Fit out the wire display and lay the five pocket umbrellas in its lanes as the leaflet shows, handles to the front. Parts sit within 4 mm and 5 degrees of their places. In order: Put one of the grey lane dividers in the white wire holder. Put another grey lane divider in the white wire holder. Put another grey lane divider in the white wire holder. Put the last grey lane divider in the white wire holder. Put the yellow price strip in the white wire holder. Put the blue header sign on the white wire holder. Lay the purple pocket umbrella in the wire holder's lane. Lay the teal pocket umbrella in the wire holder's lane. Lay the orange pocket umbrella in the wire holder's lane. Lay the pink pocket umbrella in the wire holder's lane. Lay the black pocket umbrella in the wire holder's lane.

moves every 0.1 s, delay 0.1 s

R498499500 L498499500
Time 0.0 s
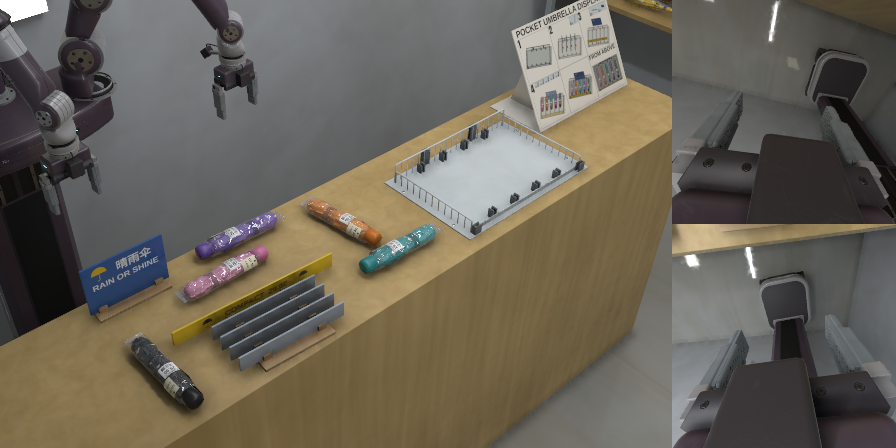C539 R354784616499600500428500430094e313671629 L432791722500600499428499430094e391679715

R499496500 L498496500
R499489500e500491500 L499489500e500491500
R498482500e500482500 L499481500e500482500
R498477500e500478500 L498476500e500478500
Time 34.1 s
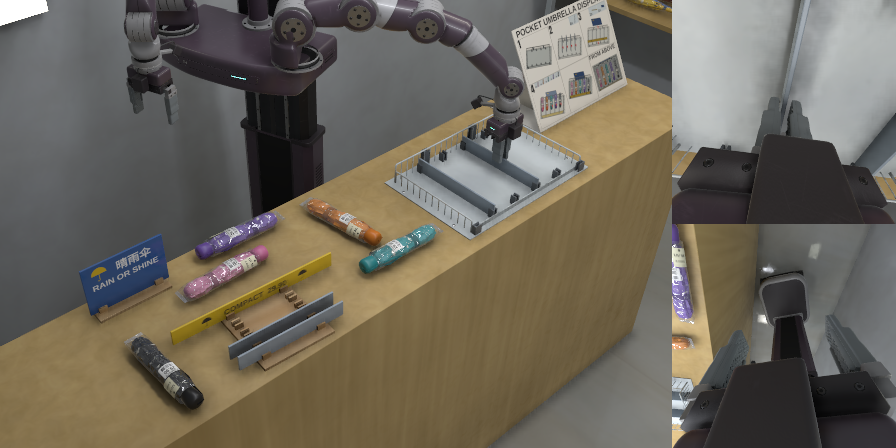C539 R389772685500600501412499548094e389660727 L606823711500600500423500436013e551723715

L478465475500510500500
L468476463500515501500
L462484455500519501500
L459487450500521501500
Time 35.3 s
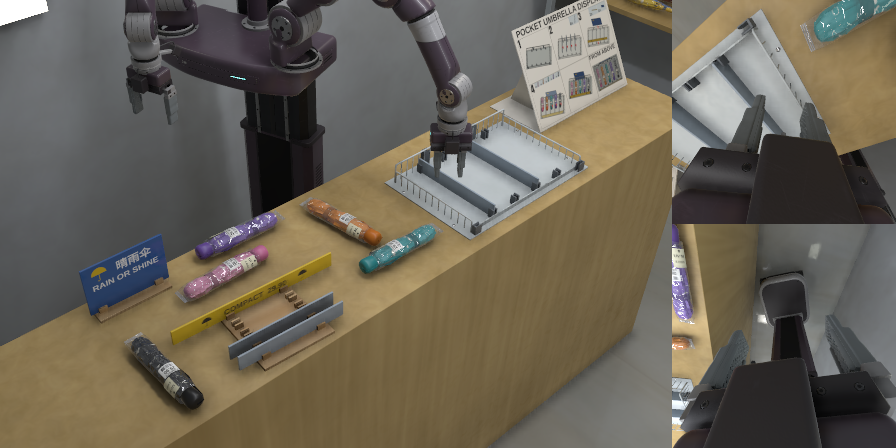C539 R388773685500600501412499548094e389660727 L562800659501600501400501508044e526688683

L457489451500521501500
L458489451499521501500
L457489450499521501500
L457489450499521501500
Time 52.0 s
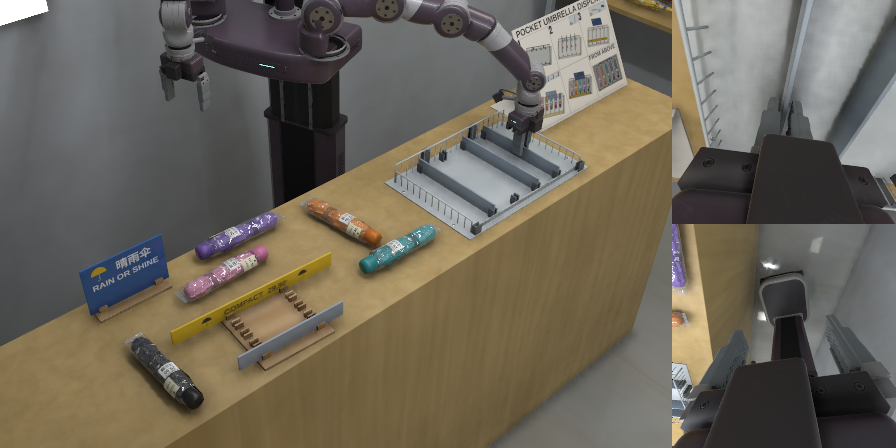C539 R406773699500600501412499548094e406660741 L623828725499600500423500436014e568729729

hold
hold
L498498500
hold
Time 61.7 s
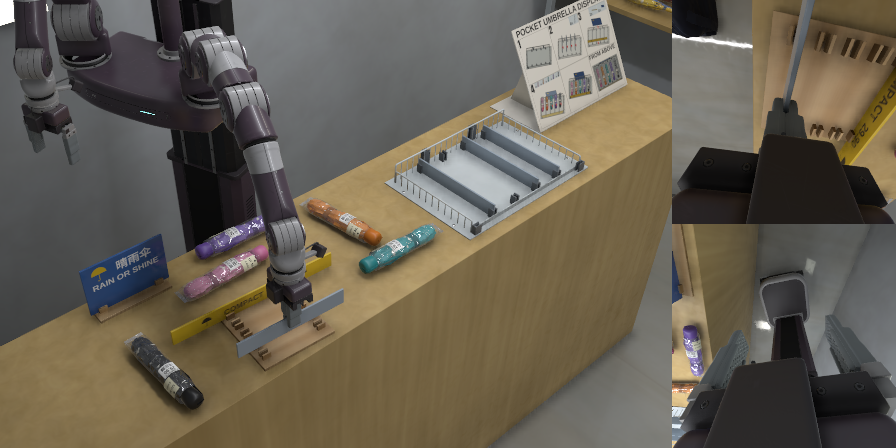C539 R339773644500600501412499548094e339660686 L473815556500600500441501581004e452719608

L514464528500491500500
L522477541501486501500
L527488551501482501500
L530493556501481500500
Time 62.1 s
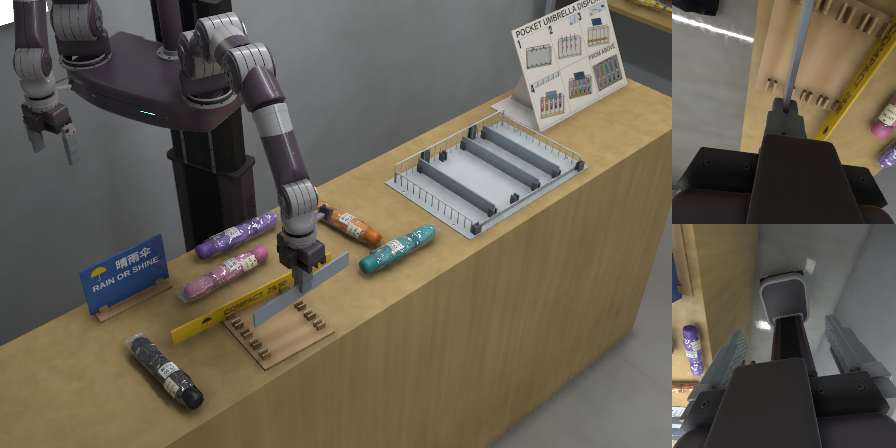C539 R339773644500600501412499548094e340660686 L480803569500600499428500569004e455701615

L530494558501480500500
L529494558501480500500
L530494558501480500500
L530494558501479499500
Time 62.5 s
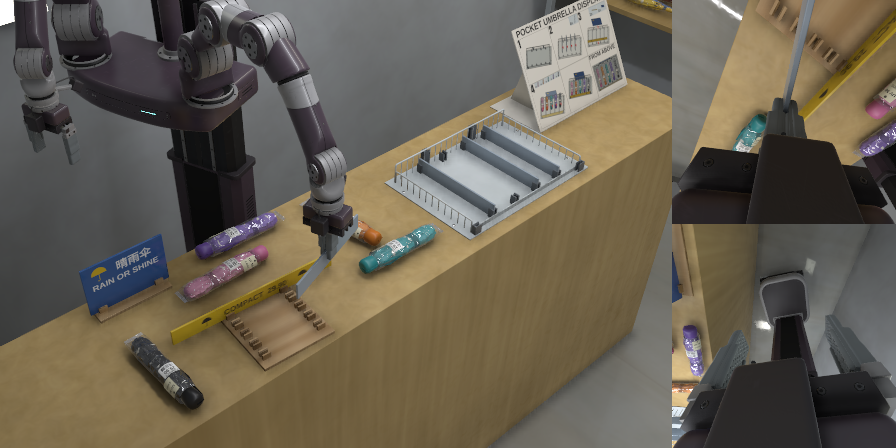C539 R339773644500600501412499548094e339660686 L494801593500600500411500545004e464692627

L530494558501479499500
L530494559501480500500
L531495559500480500500
L530495558501480500500
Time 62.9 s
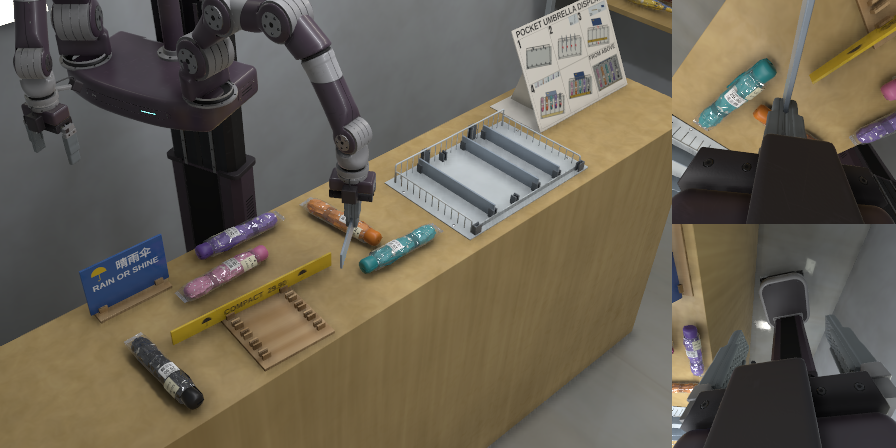C539 R339773644500600501412500548094e339660686 L507799617500600500401500517004e472687641

L530495558501479500500
L530494557501480499500
L530494558501480499500
L530494558501479499500
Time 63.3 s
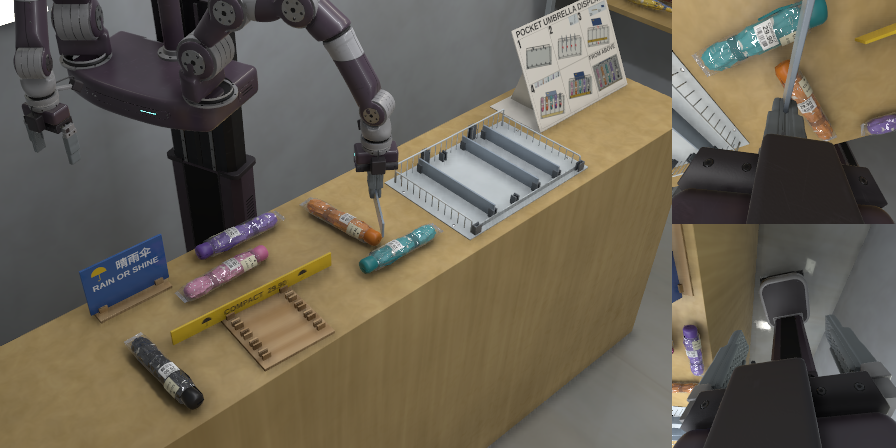C539 R339773644500600501412500548094e339660686 L520797641500600500401500487004e480685655

L530495558501479500500
L530495558501480500500
L529495557501480499500
L528495554501481499500
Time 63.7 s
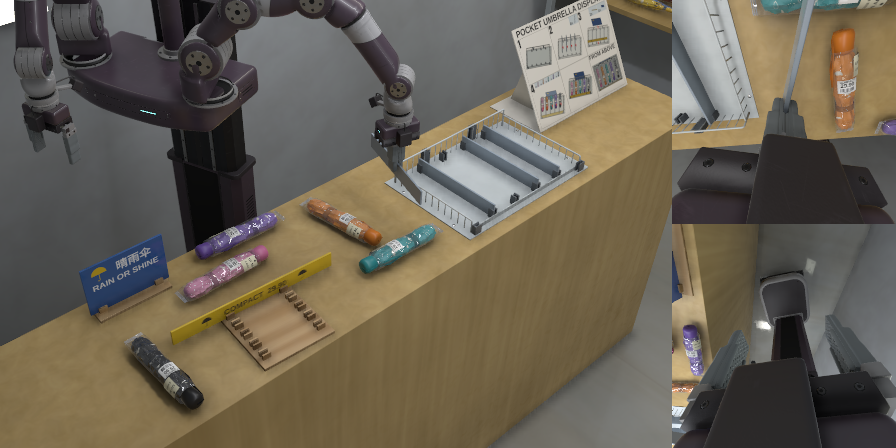C539 R339772645500600501412500548094e339660686 L534796665499600500409499458004e486687670

L525495549501483499500
L519496537501487499500
L513497526501490499500
L506498513
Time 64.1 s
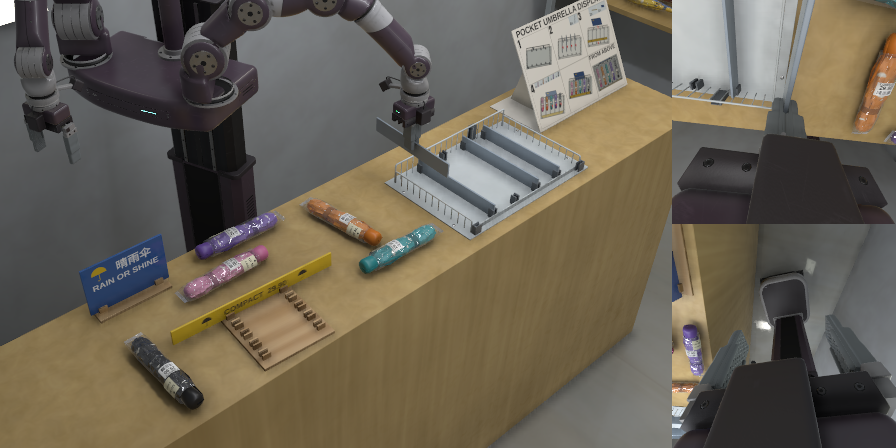C539 R339772645500600501412500548094e339660686 L544794683500600500421500439004e491691681

hold
L499498501
hold
hold
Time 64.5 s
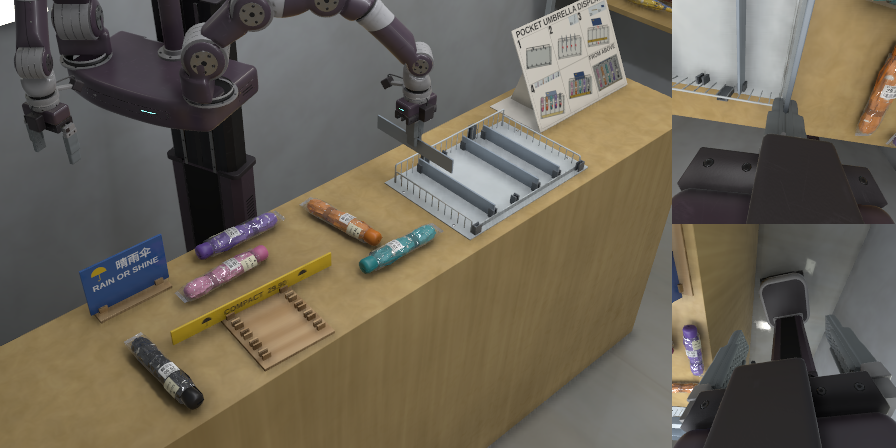C539 R339772645500600501412499548094e339660686 L545794685500600501423501437004e492692683

hold
L499499499
L498499498
hold
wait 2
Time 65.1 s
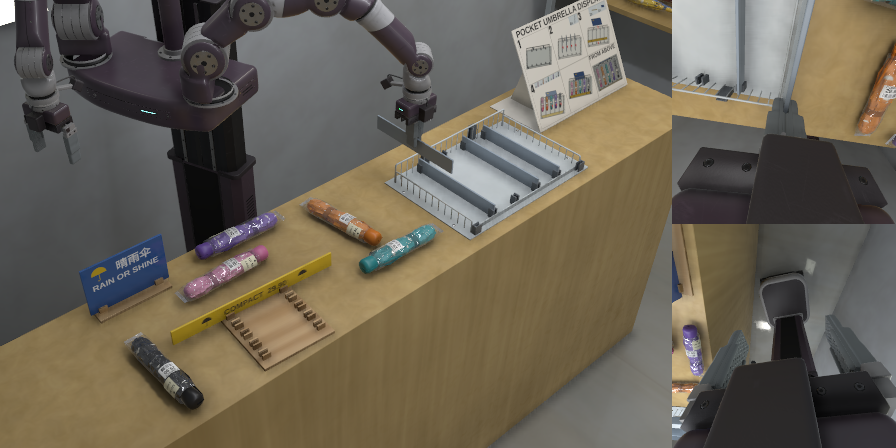C539 R339772645500600501412499548094e339660686 L545794685500600501423501437004e492692682

B499500500
B493503500
B480509500
B467514499
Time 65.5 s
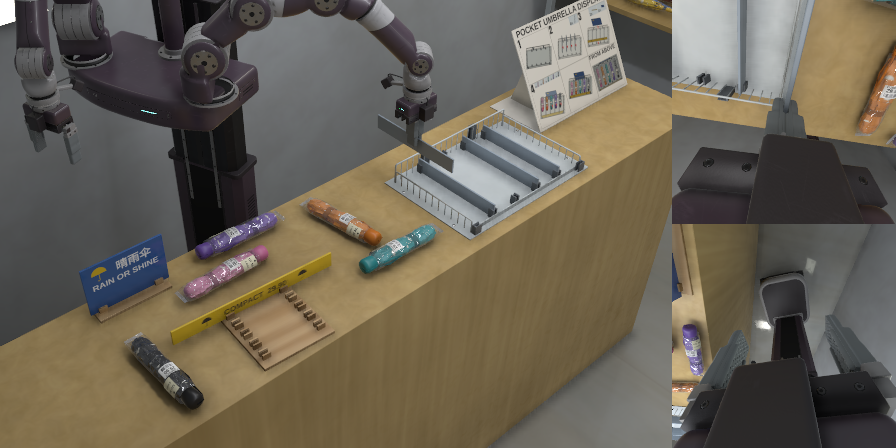C539 R340773645500600501412500548094e340660687 L546793685501600501423501437004e493692683

B456518499
B449522499
B446523500
B448522500
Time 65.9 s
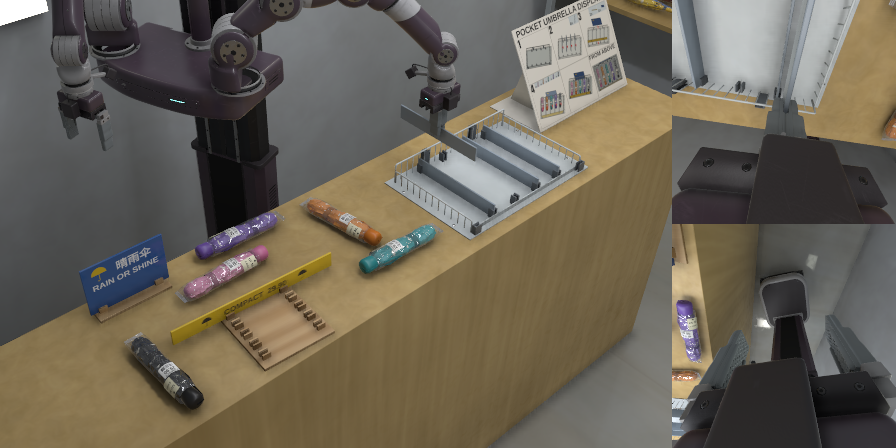C539 R358772660500600501412499548094e356659700 L564794699500600500423500437004e508693695

L496497497500500500500 B453520499
B464515499
L495497497 B476510500
B490504500
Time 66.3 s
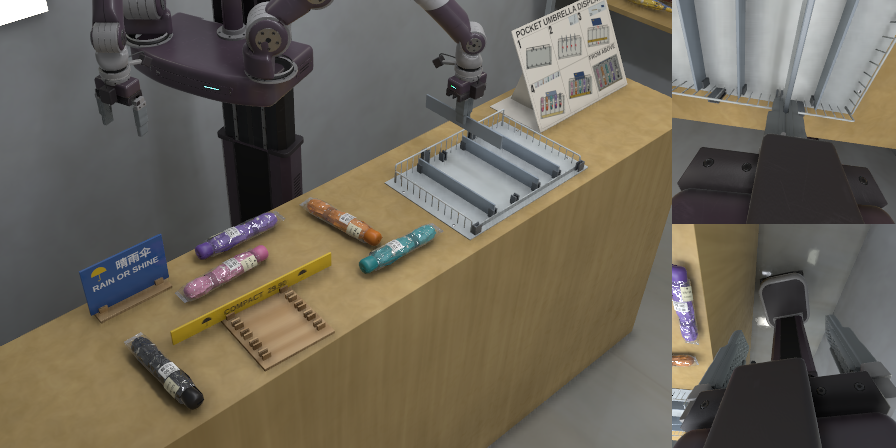C539 R374772673500600501412499548094e372660713 L580794712499600500423500437004e524692708

hold
hold
hold
hold
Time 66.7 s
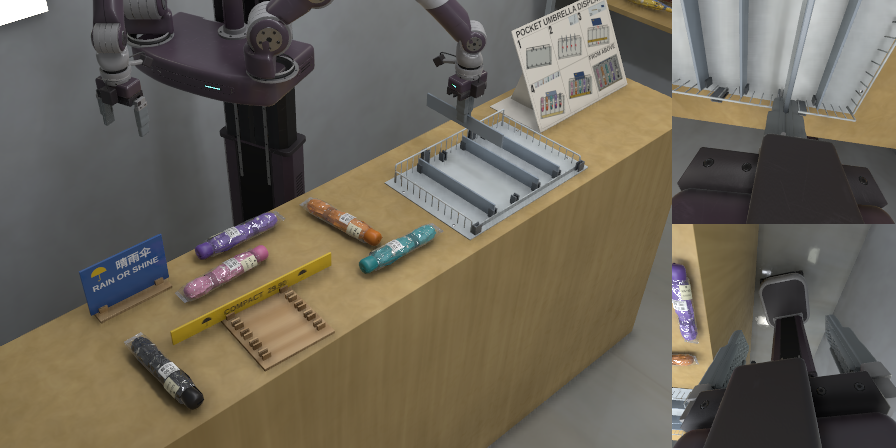C539 R373773672500600501412500548094e374660714 L579794711500600501422500437004e526692710

hold
hold
hold
hold
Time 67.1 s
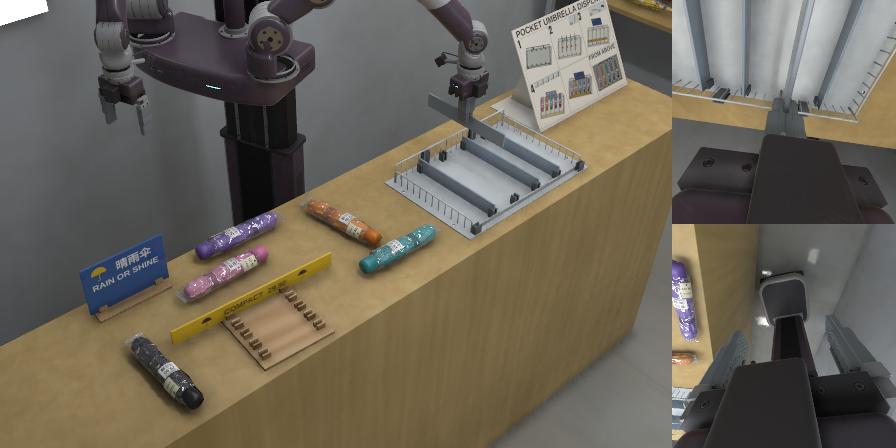C539 R374772673500600501412499548094e374660715 L580794712500600500423500437004e527692710

L505503489
L514509480
L520516472
L523521468
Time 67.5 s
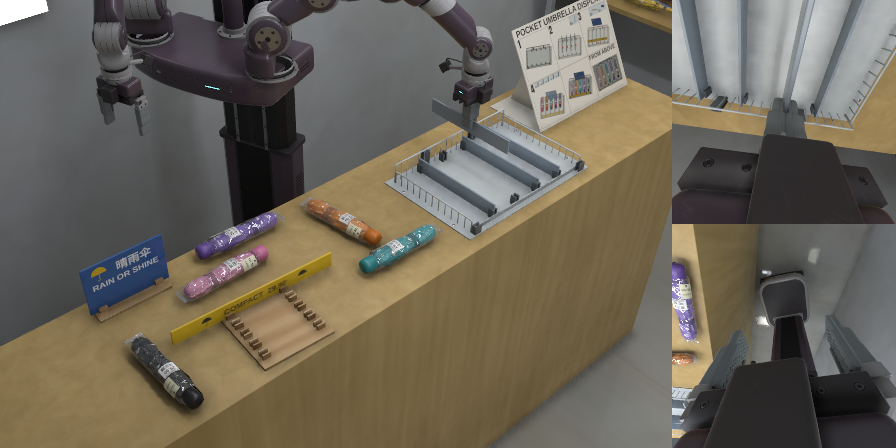C539 R374772673500600501412500548094e374660715 L584797706499600501422500437004e529696708

L518527476
L509530486
L502531494
L499530499
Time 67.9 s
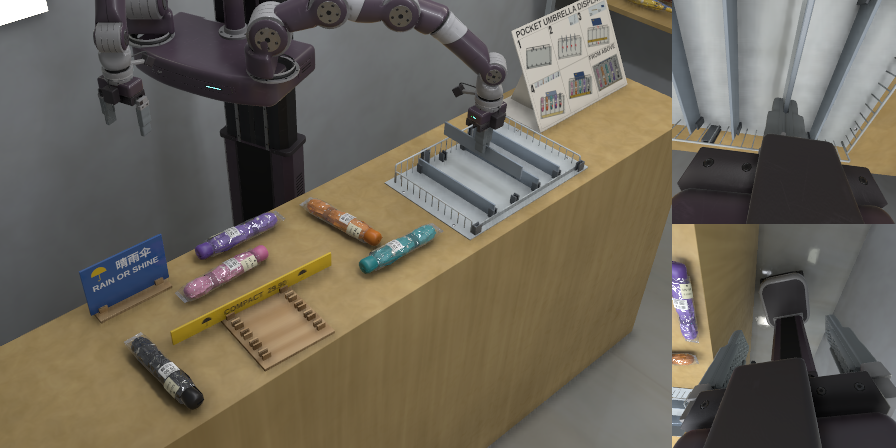C539 R374772673500600501412499548094e374660715 L591809697499600501422499437004e534711702

L498526502
L497520503
L497511502
hold
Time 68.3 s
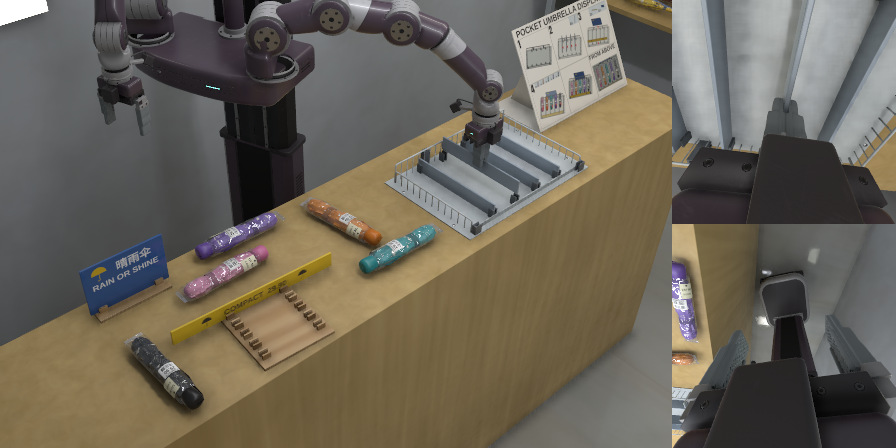C539 R374772673500600501412499548094e374660715 L590820698499600500422500437004e535720702

hold
hold
L499499500
hold
L499501500
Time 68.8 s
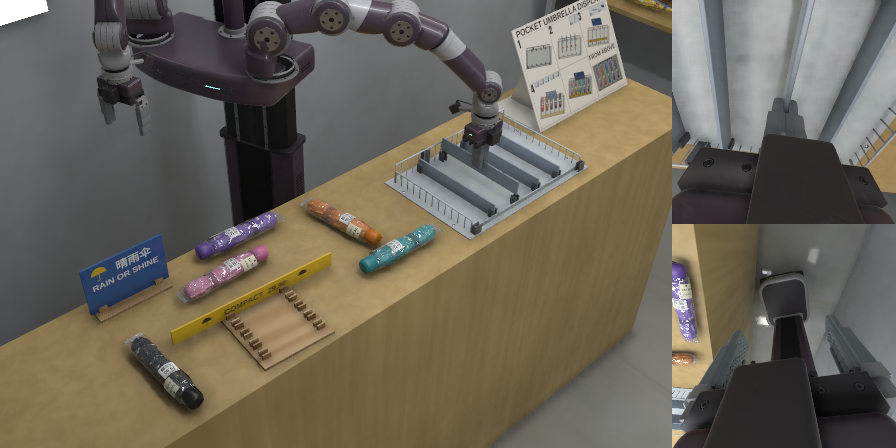C539 R374772673500600501412500548094e374660715 L590820698500600500423500437004e535721702

L499502501
L499503501
L499504500
L498505500
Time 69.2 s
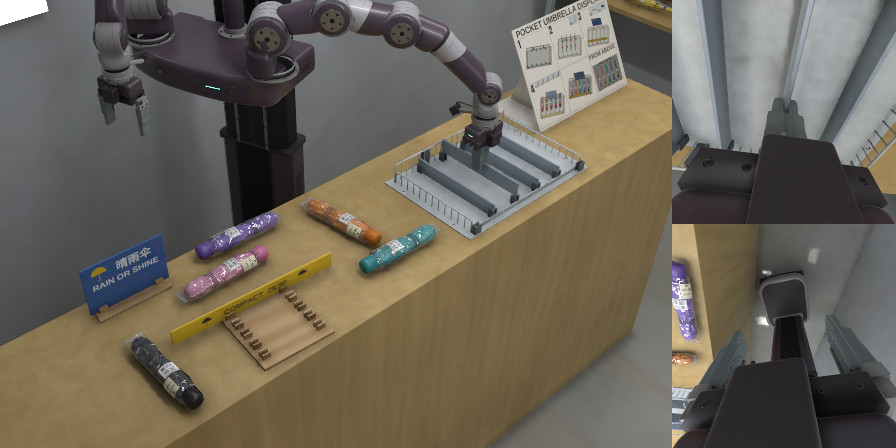C539 R374772673500600501412499548094e374660715 L590822698500600500423500437004e536722702

L498505500
L498505500
L499504500
L499504500
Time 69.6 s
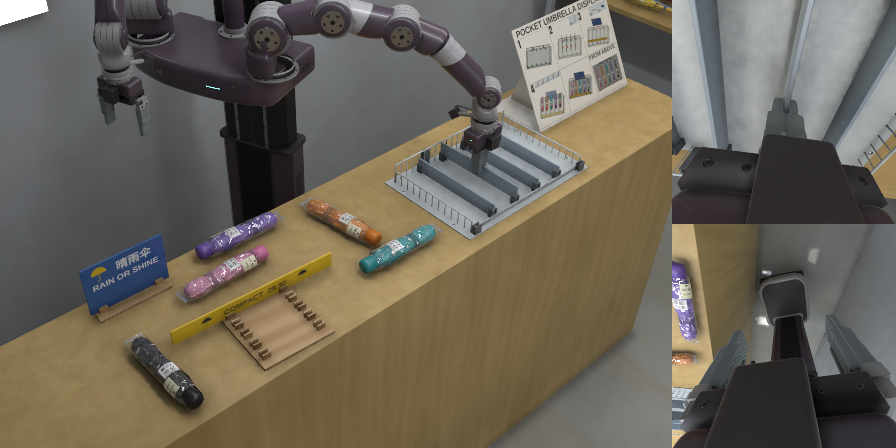C539 R374772673500600501412499548094e374660715 L590824698500600500423500436004e536724702

L498504500
L498504500
L498504500
L499505500
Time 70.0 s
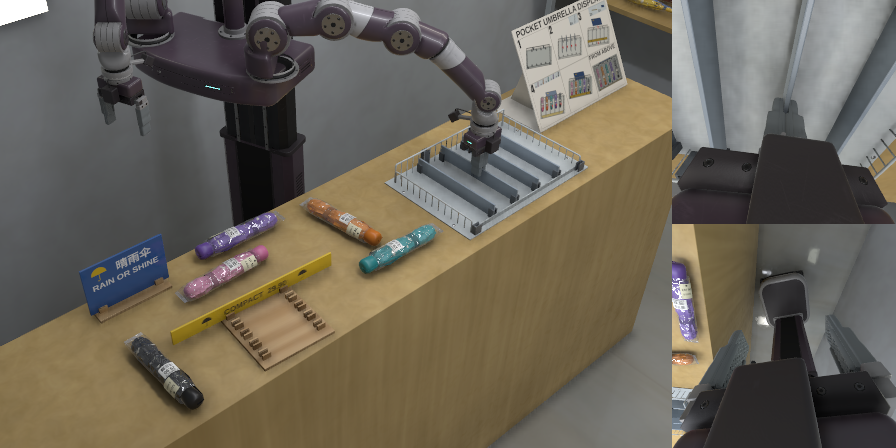C539 R374772673500600501412499548094e374660715 L590827698500600500423500436004e536726702

L499504500
hold
hold
hold
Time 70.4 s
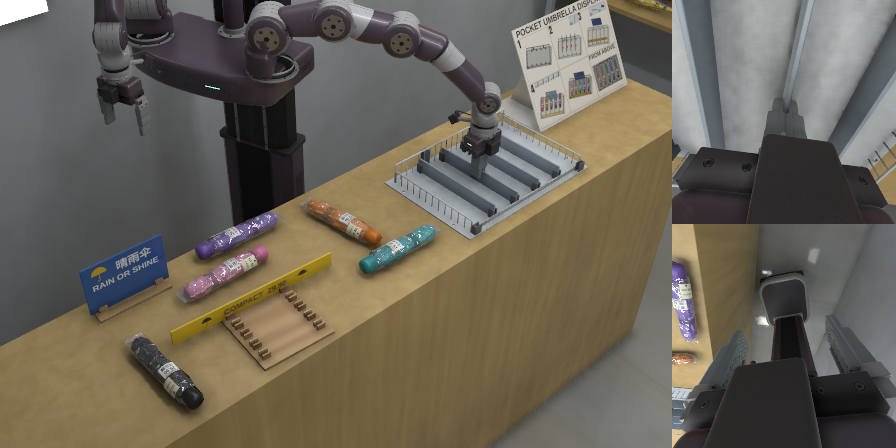C539 R374773673500600501412500548094e374660714 L590828698500600501423500437004e536728702

L498501500500500500510
L498501500500500500509
hold
hold
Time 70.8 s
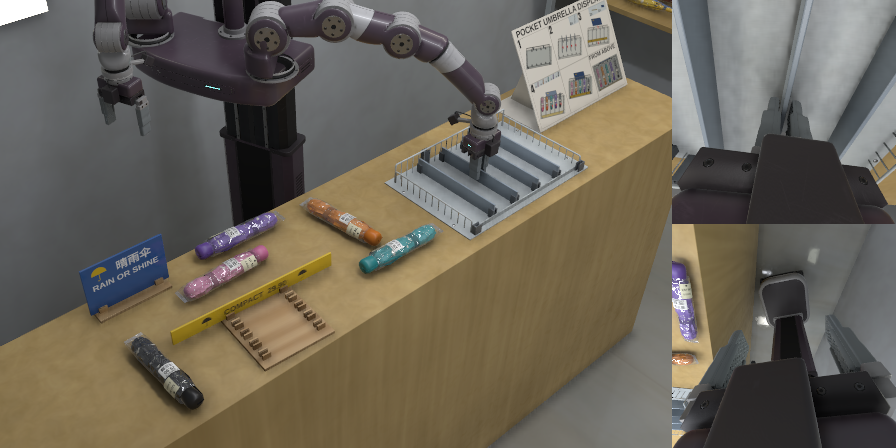C539 R374773673500600501412499548094e374660714 L590829698499600501423500437013e536728702

hold
hold
hold
hold
L499486500
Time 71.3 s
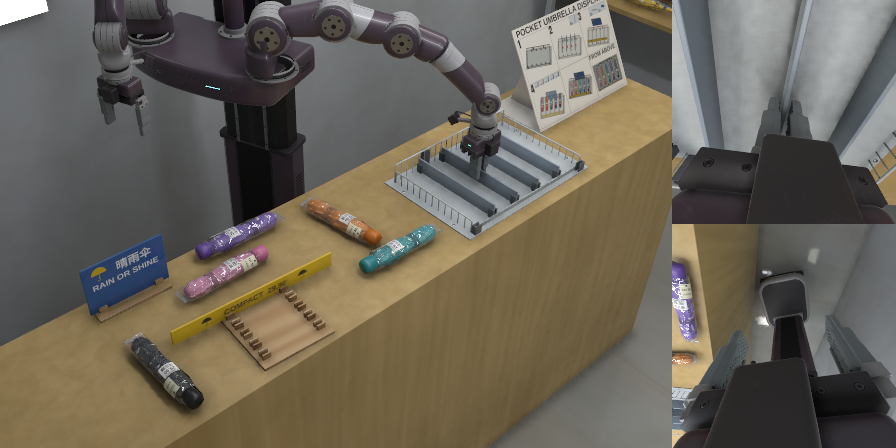C539 R374772673500600501412500548094e374660715 L590828698500600501423500437013e536728702

L498472500
L493461496500502500500
L487458490500506500531
L475465479500511500500
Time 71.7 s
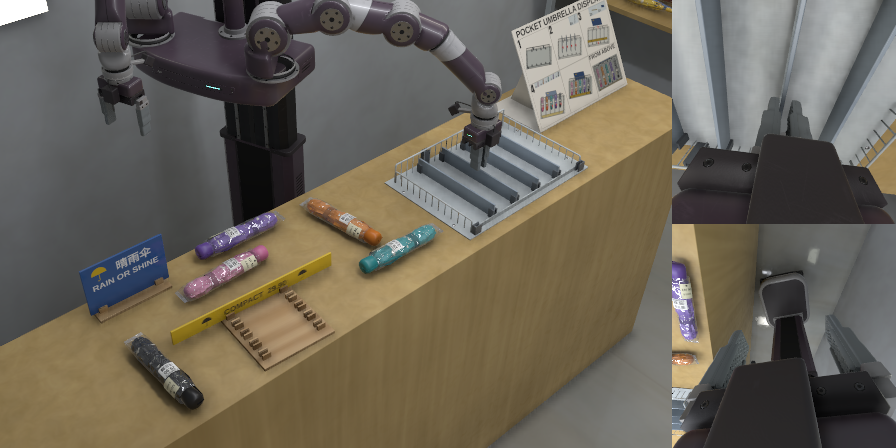C539 R374772673500600501412499548094e374660715 L589819697500600500422500437013e535718702

L463476468500515501500
L455484461500519501500
L452488459500520501500
L450489458500521501500
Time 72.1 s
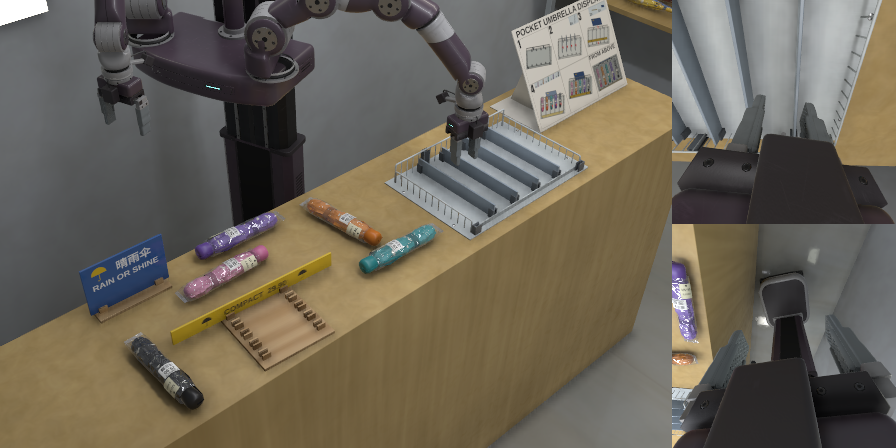C539 R374772673500600501412499548094e374660715 L575808685501600501411501455044e528700694

L449489458499521501500
L449489458499522501500
L449489457500522502500
L450489457500521502500
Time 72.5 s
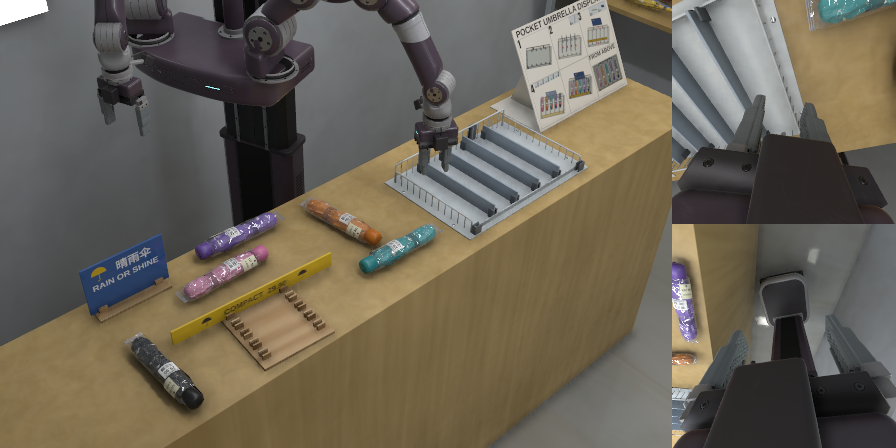C539 R374773673500600501412499548094e374660714 L554803668502600500401502485044e517689683

L450490458499521501500
L449490458499521501500
L449489458500521501500
L450489459500521501500
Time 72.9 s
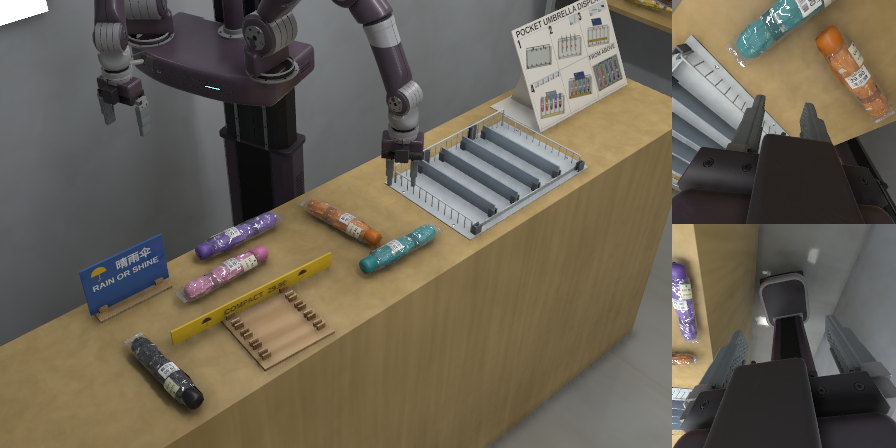C539 R374773672500600501412499548094e374660715 L533799650501600501401501516044e504682672

L449489458499522501500
L449489458499522501500
L450489459499521502500
L450489459500521502500
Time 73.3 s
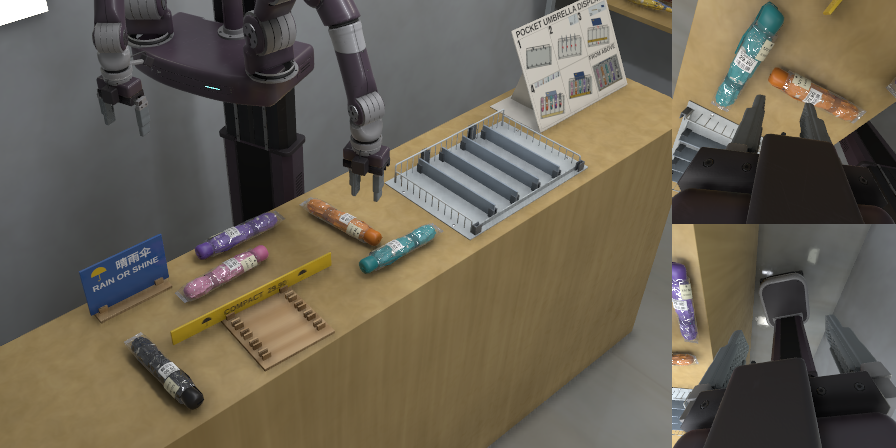C539 R374773672500600501412499548094e374660714 L511795632502600501411501546044e489678662

L450490458500521501500
L452491461499520501500
L456490465499519501500
L466492474499514501500
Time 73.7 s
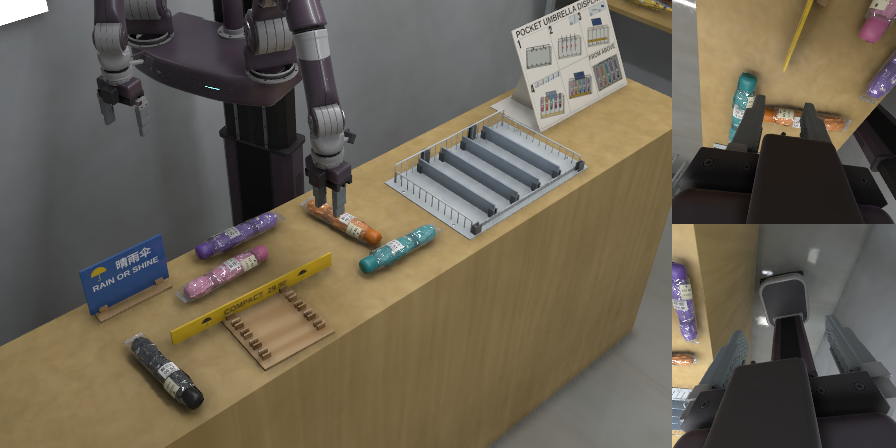C539 R374773672500600501412499548094e374660714 L490790615501600501429500571044e476678654

L477494482499510501500
L488497492
hold
L499499500
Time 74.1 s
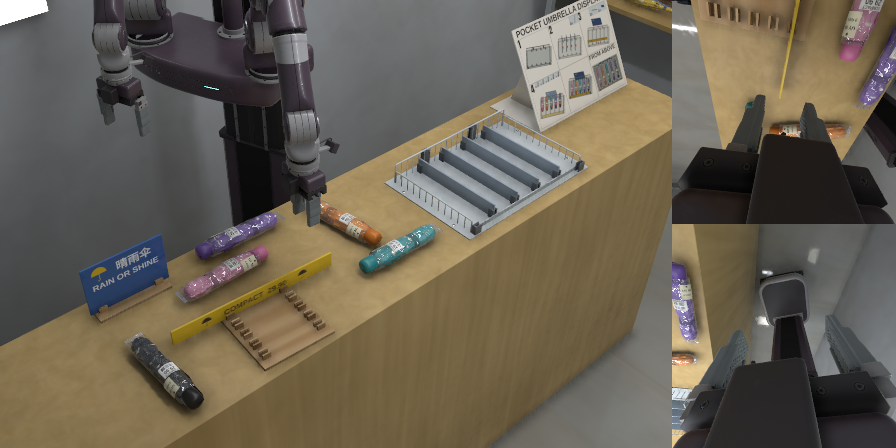C539 R374773672500600501412499548094e374660715 L480788606501600501441500581044e470679651

hold
L498500500500501500480
L491504495
L482511488
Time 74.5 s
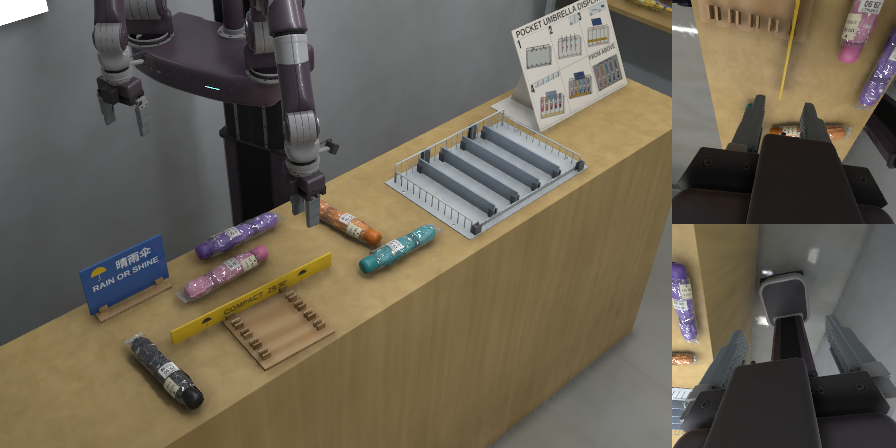C539 R374773672500600501412499548094e374660715 L480789606500600500441500581044e470679651

L473518481
L467522477
L464524475
L464524475
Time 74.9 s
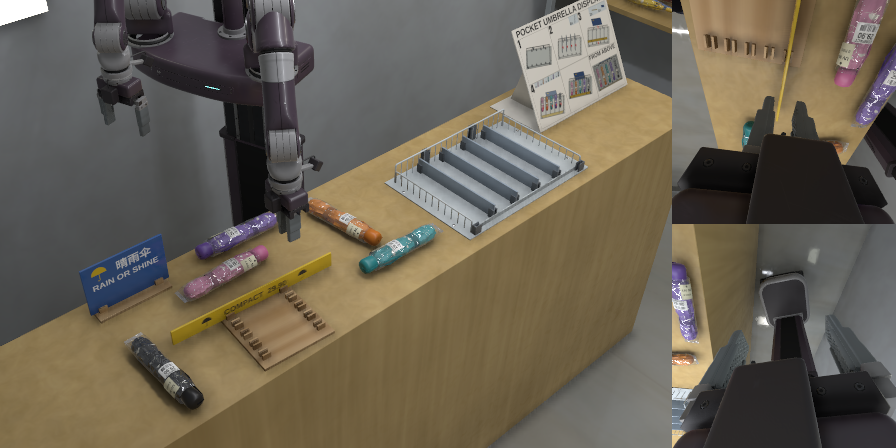C539 R374773672500600501412499548094e374660715 L469796598501600501442499581024e464687644

L466525476
L470526480
L479527486
L486528491
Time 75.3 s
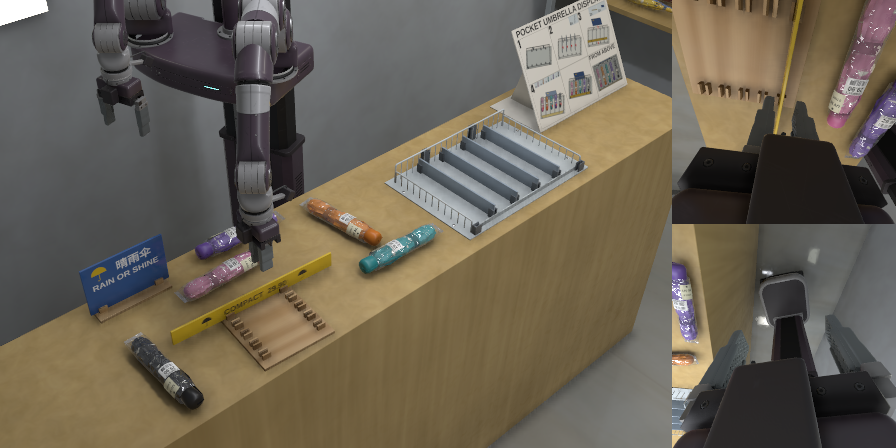C539 R374773672500600501412499548094e375659715 L455807587501600502442499581024e456701636

L493529496
L497529499
L499527501
L499522502
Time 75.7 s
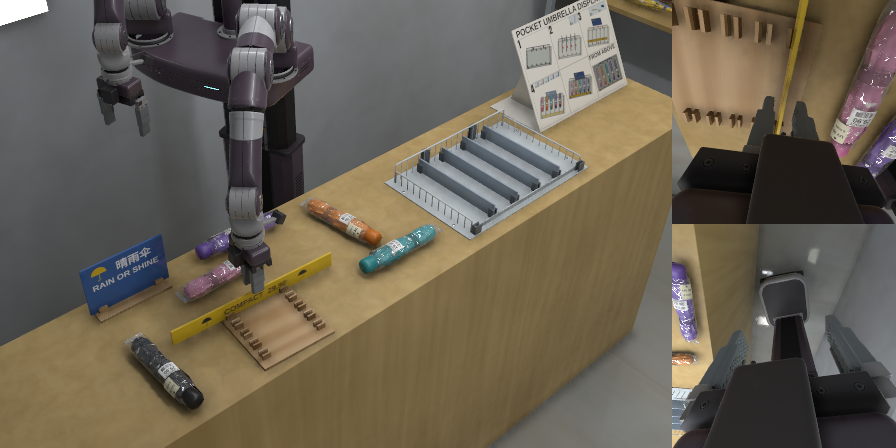C539 R374773672500600501412499548094e375659715 L451820584500600501442499581024e454713632

L499513502
L500505501
L500501501
L500499501499499500500
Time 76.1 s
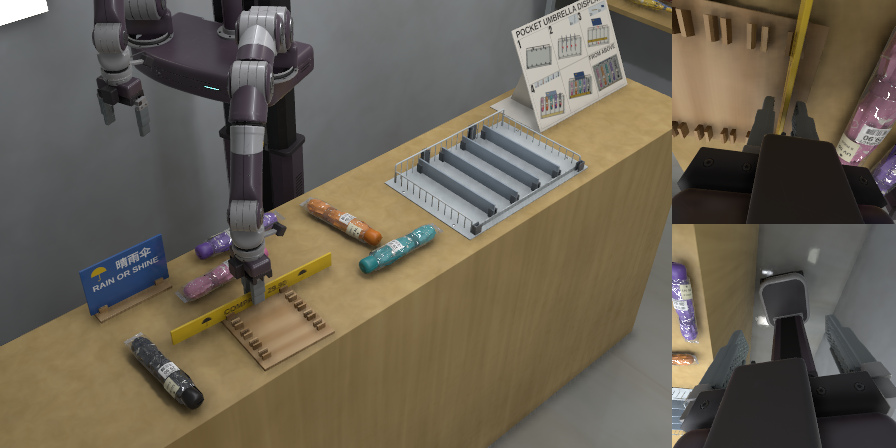C539 R374773672500600501412499548094e374659715 L451827584500600501442499581024e454719632

hold
L500498501499500500476
L499499502
hold
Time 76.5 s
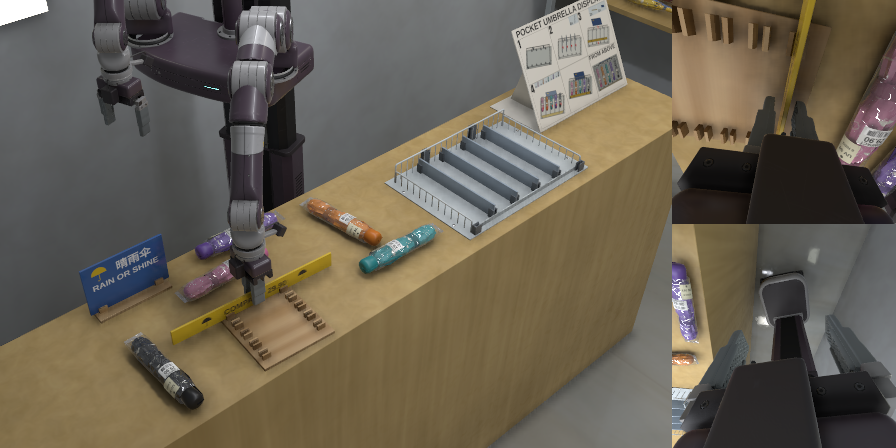C539 R374773672500600501412499548094e375660715 L451827584500600500441500581009e454719632

hold
hold
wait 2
L500486501
L501472502
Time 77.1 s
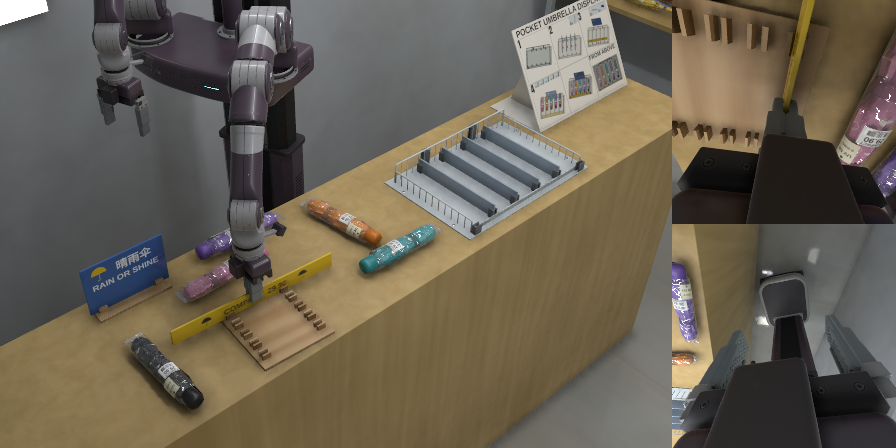C539 R374773672500600501412499548094e375660715 L451827584500600500441500581004e453719632

L507461506
L516458512501500500500
L530467520
L543479528
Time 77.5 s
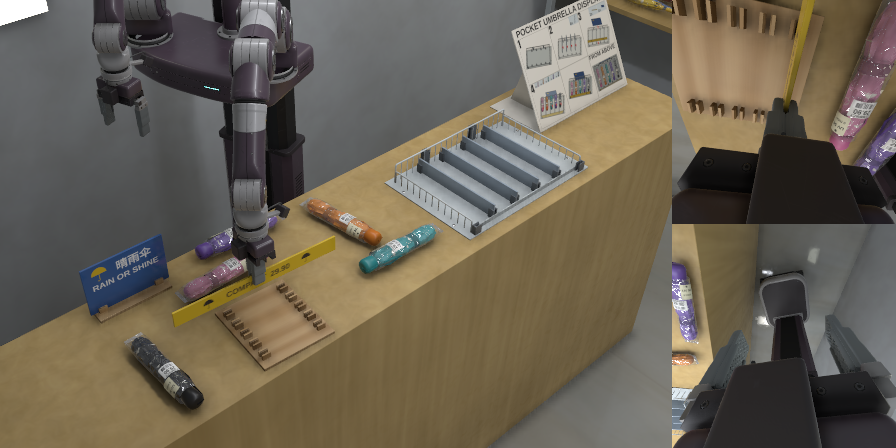C539 R374773672500600501412499548094e374659715 L454813586500600499441500581004e456705635

L552488534501499500500
L555491536
L556492537
L556492537500499499500
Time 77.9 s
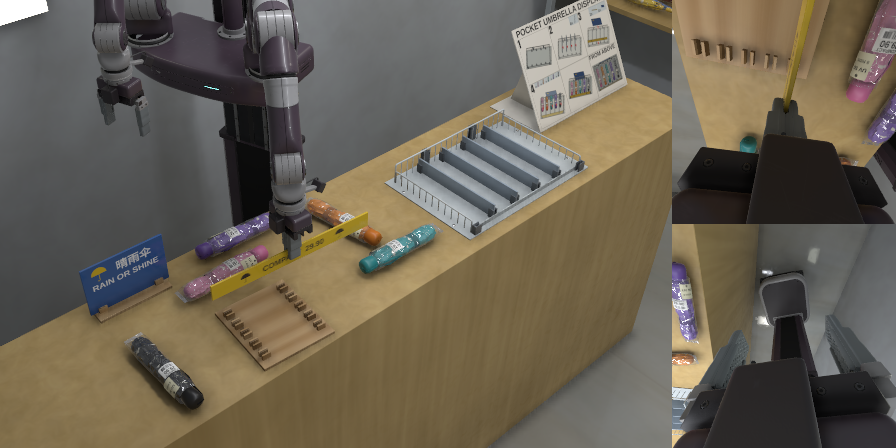C539 R374773672500600501412499548094e375660715 L475807599499600500441500580004e469695641

L556492538
L556492538501499499500
L557492538
L556493537501499499500
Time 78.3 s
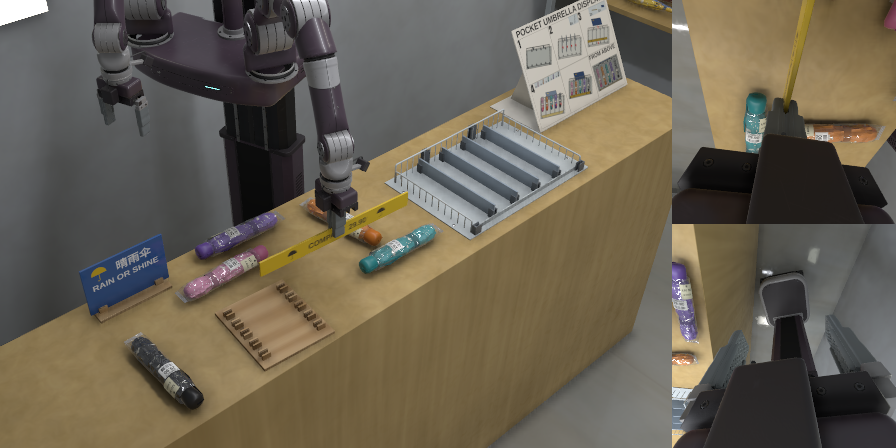C539 R374773672500600501412500548094e374660715 L500804614499600499440500580004e484689650

L556493537501498499500
L556492537
L557492537500499499500
L557492538
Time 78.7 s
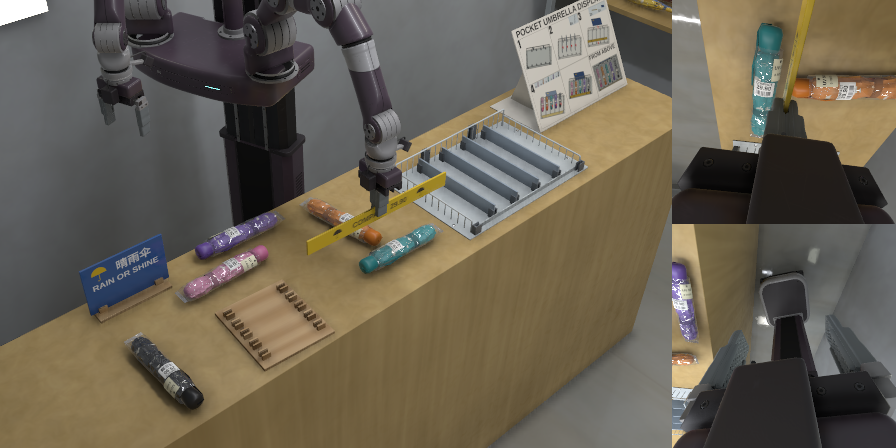C539 R374773672500600501412500548094e374660714 L524802629499600500438500579004e498687660

L557492538501499499500
L555493537501499499500
L553493536
L548493532500499499500
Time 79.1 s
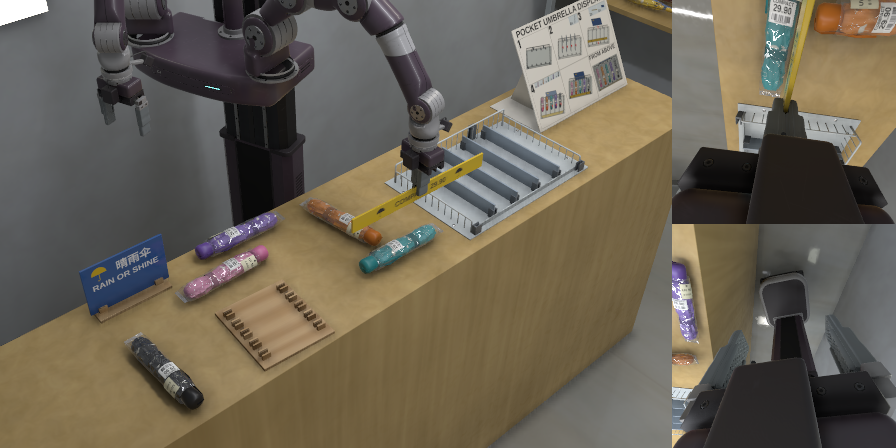C539 R374773673500600501412500548094e374660715 L548799644499600500438499578004e511689670

L537494525
L526496518
L514497510501499499500
hold
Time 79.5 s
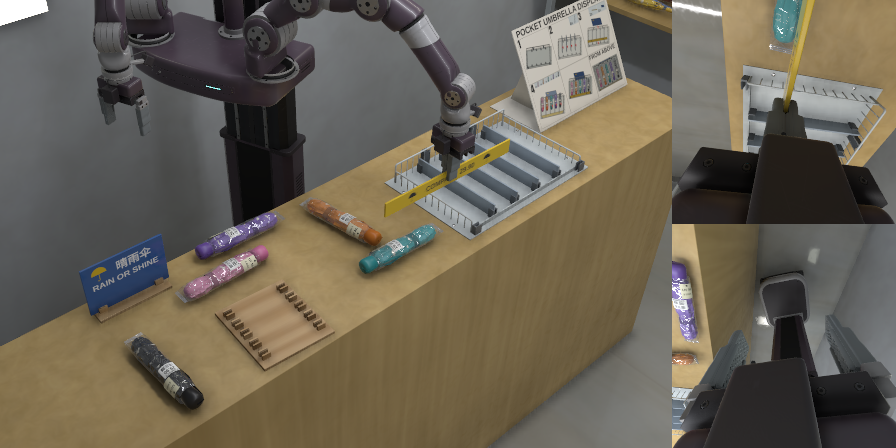C539 R374772673500600501412500548094e374660715 L565797655499600500437500578004e519693678

L499498500500500499500
hold
L499499501
hold
